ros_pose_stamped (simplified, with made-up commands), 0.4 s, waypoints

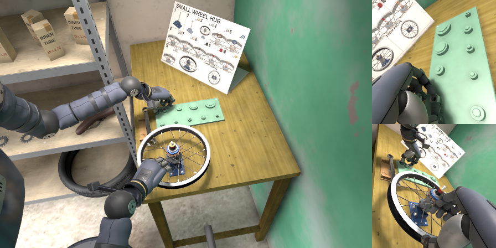R 404 165 115, 18 29 -94, 50 80 34, 40, tips 15 20 124, 21 75 125, 4 74 126, -12 75 122, -27 77 109. L 470 522 16, 2 1 -100, -89 -45 -2, 6, tips 17 -31 106, 18 -60 108, 6 -44 74, -10 -40 66, -22 -39 60. Base. Camera 475 -289 897, 6 63 -77, 98 -17 -6
right_pose: {position: {x: 0.4039, y: 0.1647, z: 0.1153}, orientation: {x: 0.273, y: 0.946, z: 0.166, w: 0.047}}
right_gripper: {position: 0.0398}
right_thumb: {thumb_x: 0.0148, thumb_y: 0.0196, thumb_z: 0.1240}
right_index: {index_x: 0.0209, index_y: 0.0746, index_z: 0.1253}
right_middle: {middle_x: 0.0039, middle_y: 0.0742, middle_z: 0.1255}
right_ring: {ring_x: -0.0124, ring_y: 0.0750, ring_z: 0.1215}
right_little: {little_x: -0.0271, little_y: 0.0769, little_z: 0.1091}
left_pose: {position: {x: 0.4698, y: 0.5222, z: 0.0163}, orientation: {x: -0.851, y: 0.526, z: -0.004, w: 0.010}}
left_gripper: {position: 0.0058}
left_thumb: {thumb_x: 0.0174, thumb_y: -0.0308, thumb_z: 0.1065}
left_index: {index_x: 0.0183, index_y: -0.0597, index_z: 0.1080}
left_middle: {middle_x: 0.0060, middle_y: -0.0436, middle_z: 0.0740}
left_ring: {ring_x: -0.0099, ring_y: -0.0403, ring_z: 0.0656}
left_little: {little_x: -0.0217, little_y: -0.0394, little_z: 0.0595}
base: {forward: 0.0000, left: 0.0000, turn_left: 0.000}

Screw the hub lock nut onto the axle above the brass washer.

right_pose: {position: {x: 0.4040, y: 0.1647, z: 0.1152}, orientation: {x: 0.273, y: 0.946, z: 0.166, w: 0.047}}
right_gripper: {position: 0.0403}
right_thumb: {thumb_x: 0.0149, thumb_y: 0.0187, thumb_z: 0.1243}
right_index: {index_x: 0.0209, index_y: 0.0748, index_z: 0.1252}
right_middle: {middle_x: 0.0040, middle_y: 0.0740, middle_z: 0.1252}
right_ring: {ring_x: -0.0123, ring_y: 0.0744, ring_z: 0.1215}
right_little: {little_x: -0.0271, little_y: 0.0771, little_z: 0.1090}
left_pose: {position: {x: 0.4698, y: 0.5223, z: 0.0161}, orientation: {x: -0.851, y: 0.526, z: -0.004, w: 0.010}}
left_gripper: {position: 0.0000}
left_thumb: {thumb_x: 0.0183, thumb_y: -0.0410, thumb_z: 0.1019}
left_index: {index_x: 0.0203, index_y: -0.0494, index_z: 0.1024}
left_middle: {middle_x: 0.0061, middle_y: -0.0437, middle_z: 0.0692}
left_ring: {ring_x: -0.0099, ring_y: -0.0403, ring_z: 0.0608}
left_little: {little_x: -0.0202, little_y: -0.0394, little_z: 0.0553}
